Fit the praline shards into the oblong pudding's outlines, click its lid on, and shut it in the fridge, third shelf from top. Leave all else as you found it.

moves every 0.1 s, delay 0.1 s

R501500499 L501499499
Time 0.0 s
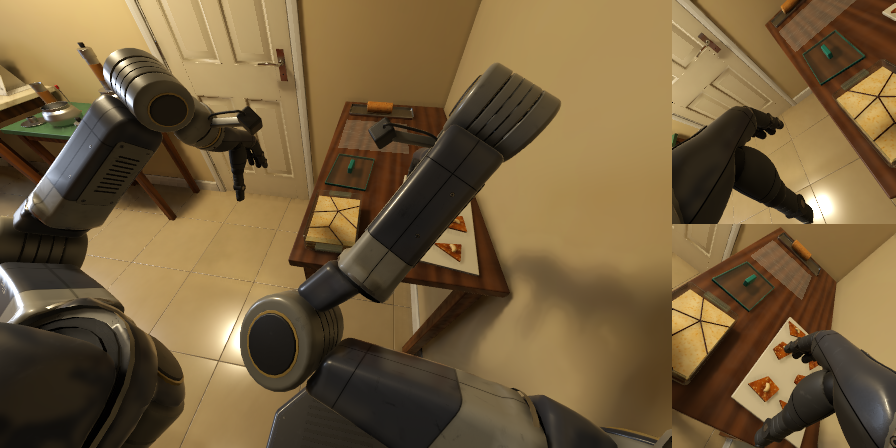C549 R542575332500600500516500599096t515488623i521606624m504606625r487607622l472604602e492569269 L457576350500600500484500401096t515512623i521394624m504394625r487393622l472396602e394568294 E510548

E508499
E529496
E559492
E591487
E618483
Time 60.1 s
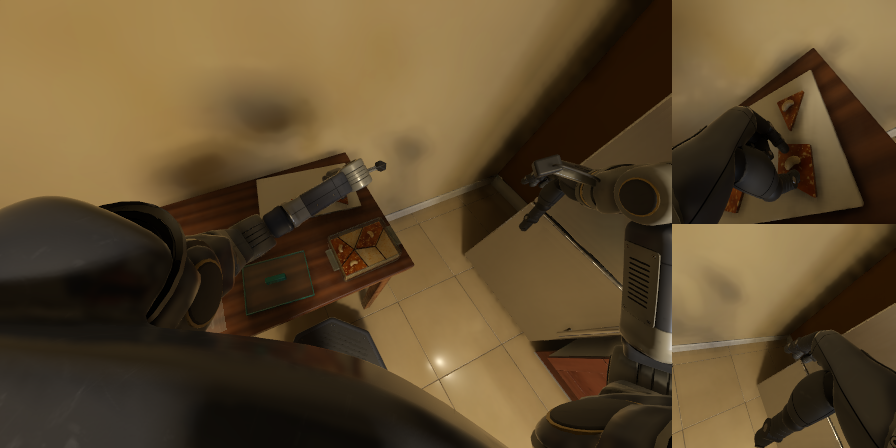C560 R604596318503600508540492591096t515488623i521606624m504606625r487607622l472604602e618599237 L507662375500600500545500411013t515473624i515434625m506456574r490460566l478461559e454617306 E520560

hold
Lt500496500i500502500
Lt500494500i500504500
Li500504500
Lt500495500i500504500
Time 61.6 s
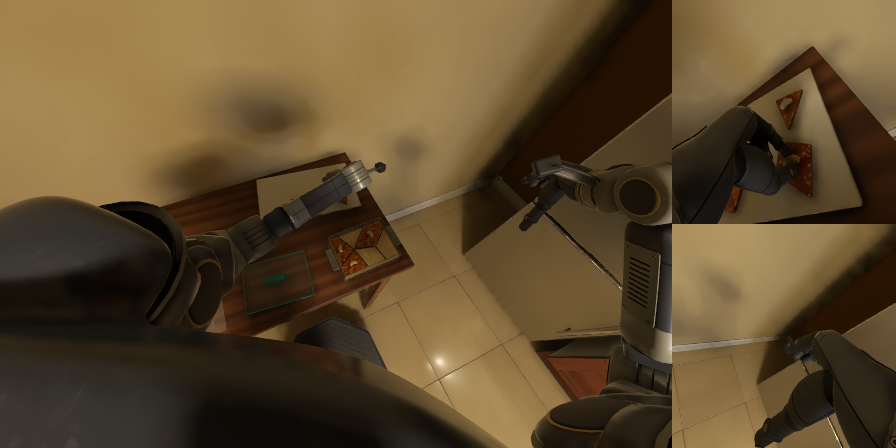C560 R604596318503600508540492591096t515488623i521606624m504606625r487607622l472604602e618599237 L507662375500600500545500411001t515464624i516441625m507456569r490460561l479460556e454617306 E520560

Lt501496499i500504499m500500497l500500498
L499498499m500500497r500499498
L499497499m500500499
L499492500
L499487500
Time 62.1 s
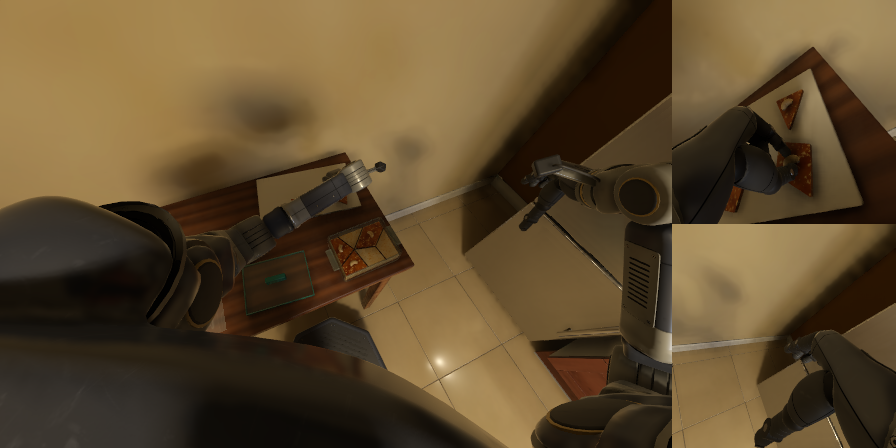C560 R604596318503600508540492591096t515488623i521606624m504606625r487607622l472604602e618599237 L507661375500600500545500411002t515465624i516440625m507456566r490459559l479460554e454617306 E520560

L499483499e499494508
L499480499
L499483499
L499488499
hold
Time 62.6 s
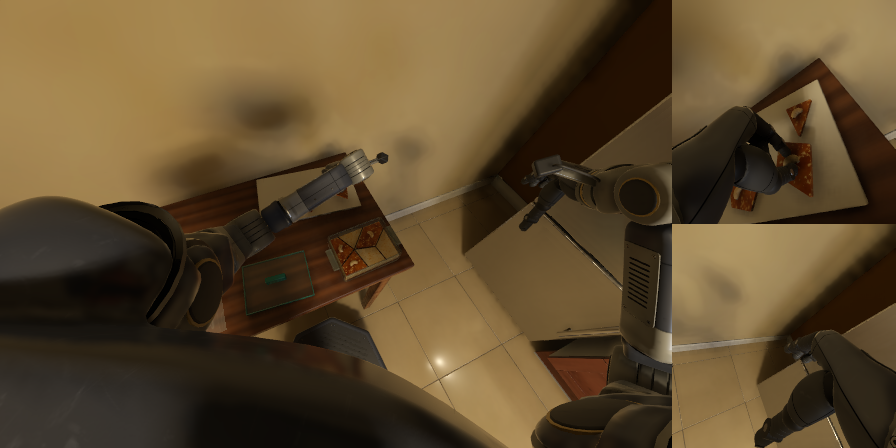C560 R604596318503600508540492591096t515488623i521606624m504606625r487607622l472604602e618599237 L506652375500600500545500411002t515465624i516440625m507456566r490459559l479460554e453615308 E520560

L500497500
hold
hold
L500499496500503500500
L501498492500508500500
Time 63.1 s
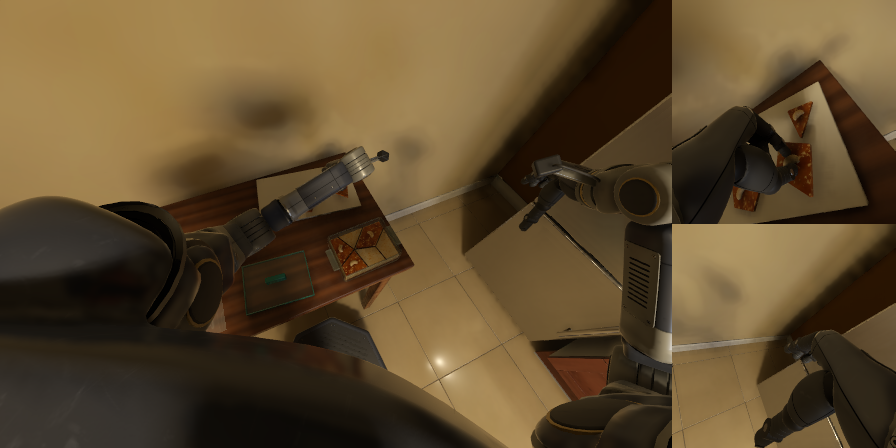C560 R604596318503600508540492591096t515488623i521606624m504606625r487607622l472604602e618599237 L507651375500600500543500410002t515465624i516440625m507456566r490459559l479460554e453615308 E520560

L503496487500515500500
L506494481500521500500
L508493476500527500500
L509492473499531500500e480507485
L510492472499533500500e480504486
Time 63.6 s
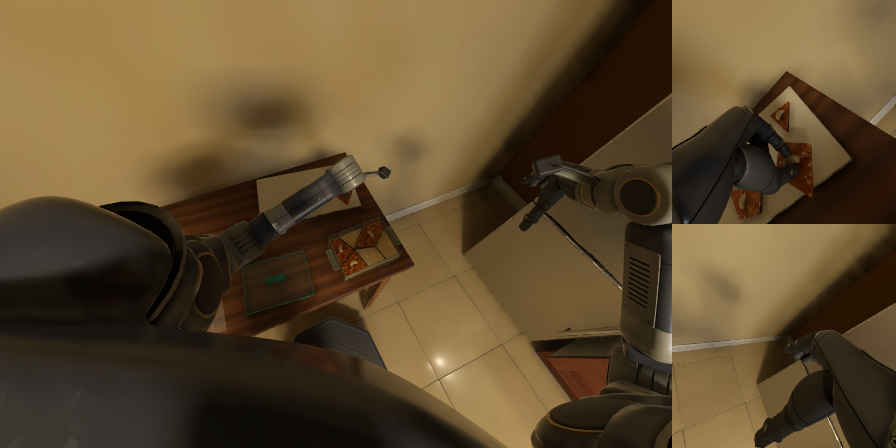C560 R604596318503600508540492591096t515488623i521606624m504606625r487607622l472604602e618599238 L511648364500600500501500400002t515465624i516440625m507456566r490459559l479460554e444619301 E520560

L510492472500533500500t501495498r500499500e482504485
L510494471500533499500e483503487
L510496472500534499500t501494498i501505498e483500491
L510497472500534500500t501493498i501506498m500500499l500499499
L509499472499534500500t501492498i501507498m500500498r499499498
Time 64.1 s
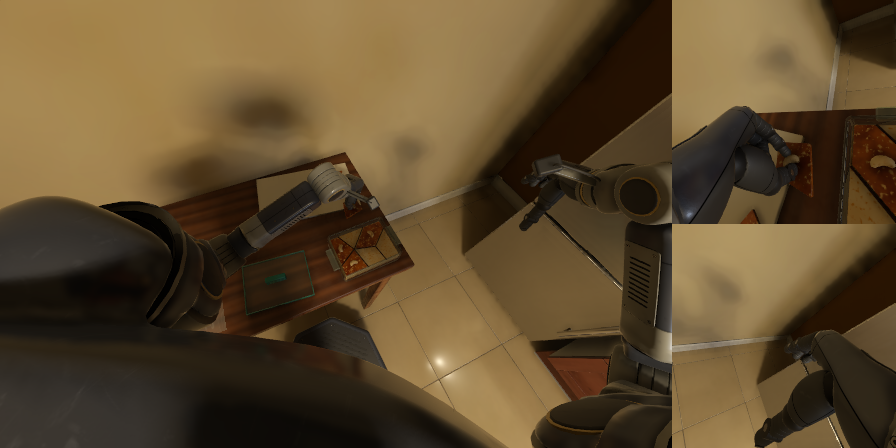C560 R604596318503600508540492591096t515488623i521606624m504606625r487607622l472604602e618599238 L517645349500600500440500420002t515465624i516440625m507456566r490458559l479460553e435620294 E520560

L509500471499533500500t501493498i501506498l500499498
L510500472500533500500t501492498i501507498m500500498
L510501472500534500500t501494498i501506498r500499499e489488513
L509501472500534500500t501492498i501507498e491486517
L509501472500533500500t501491497i501509497m500499499
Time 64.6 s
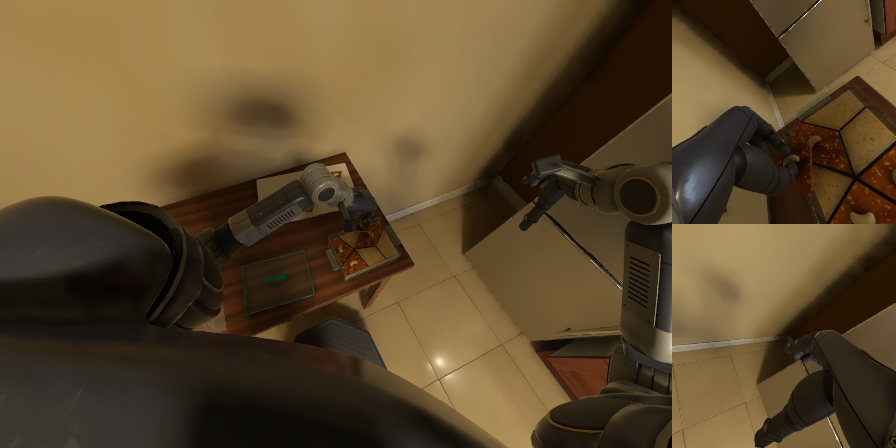C560 R604596318503600508540492591096t515488623i521606624m504606625r487607622l472604602e618599238 L523646333499600500404500473001t516464624i516440625m507456564r490457557l478459552e429615299 E520560

L510501471499533500500t501490497i501510497r500500499
L510500471499534500500t501491497i501508497
L510500473500533500500t501490497i501510497
L509500476500529499500
L507500480500524499500t501492498i501508498l500500499
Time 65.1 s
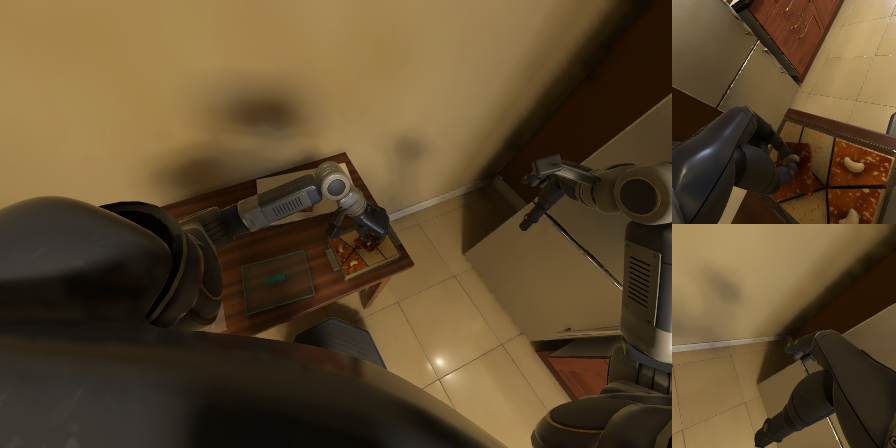C560 R604596318503600508540492591096t515488623i521606624m504606625r487607622l472604602e618599238 L529646318500600500406499534001t515464624i516441625m507455563r490457556l478459551e433609309 E520560

L504500485500516500500t501495499i501505499
L502500490499510500500t501496499i501504499m500501502r500500501l501500501
L501500495499505500500r500501502l501501502
Lm500501503
Lr500501502l500500502
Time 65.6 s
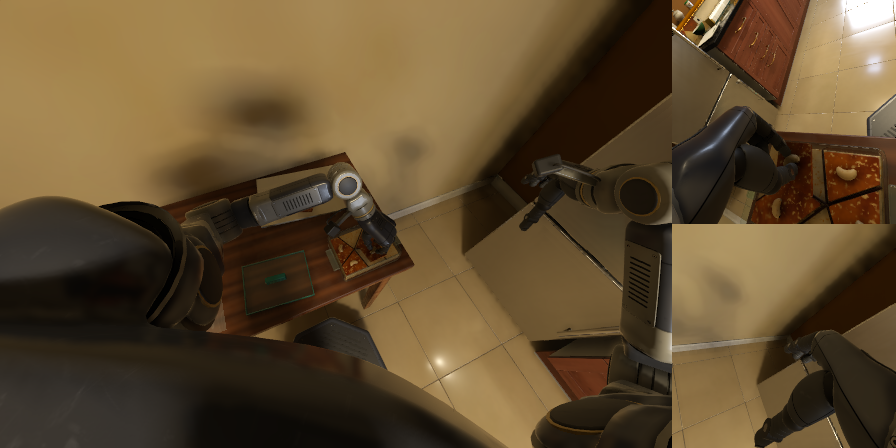C560 R604596318503600508540492591096t515488623i521606624m504606625r487607622l472604602e618599238 L530646314500600500413500550001t516464624i516440625m507456565r490458558l479459553e436608312 E520560

hold
hold
L499502499
L499504499e499499500
L499508500e499500499
L499512500e499502497
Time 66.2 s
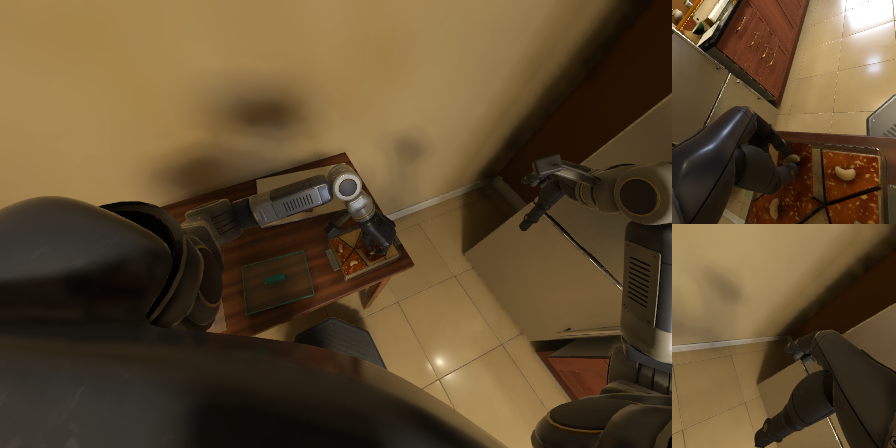C560 R604596318503600508540492591096t515488623i521606624m504606625r487607622l472604602e618599238 L530649314500600500413500550001t516464624i516440625m507456566r490458559l478459554e436608311 E520560

L499513499
L499512500
L499509500501499500500
L499506499
L500503499
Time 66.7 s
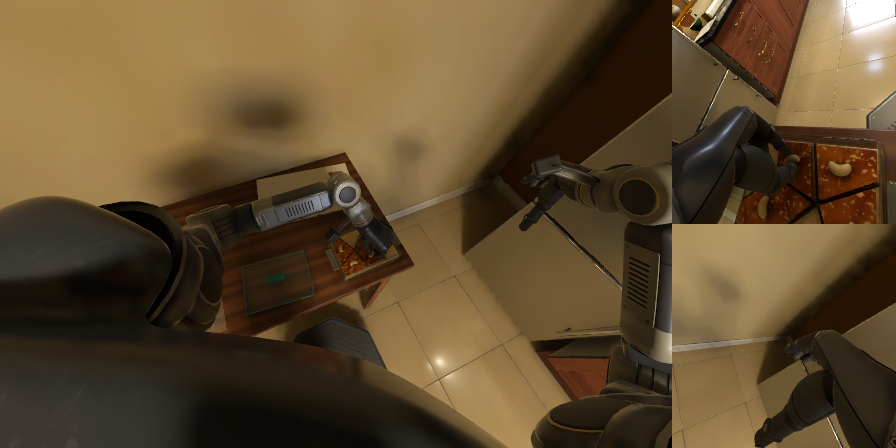C560 R604596318503600508540492591096t515488623i521606624m504606625r487607622l472604602e618599238 L530655314499600500413499549002t516465624i516440625m507456566r490458559l478459554e436610309 E520560

L499502499
hold
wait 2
Lt500498499i500502499
Lt501500500i500501500
Lt500501500i500498500
